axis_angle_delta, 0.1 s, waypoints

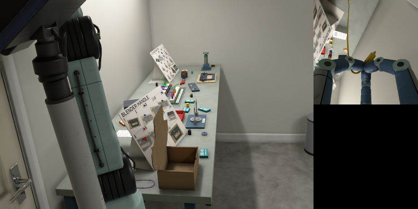R 240 -375 1398, 26 -38 -89, 95 -6 30, 1, tips 0 -11 133, 5 2 130, -8 5 134. Base. Camera -325 702 1629, 22 -91 -34, -98 -20 -9

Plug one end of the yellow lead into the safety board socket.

position: -0.1 0.0 0.0; rotation: 0.72 -0.60 0.35 0.1; gripper: 0.0; thumb: 0.0 0.6 -0.5; index: -0.5 -0.2 -0.3; middle: 0.9 -0.6 -0.7
base: -2.4 -0.1 0.0
